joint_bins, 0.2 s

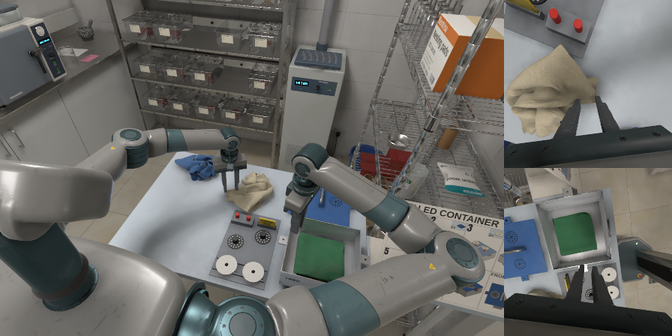R joints 82 57 -73 126 93 -101 -3, 482 -289 208, 0 0 -100, -95 32 0, 18. L joints 83 5 -102 54 92 -76 80, 736 12 28, 0 0 -100, -50 87 0, 37. Torso joints 763. Base. Camera -52 -285 912, 71 19 -68, 27 -96 2

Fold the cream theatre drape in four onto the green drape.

128 128 128 128 128 128 128 35 128 128 127 127 128 129 128 73 128 128 128 128
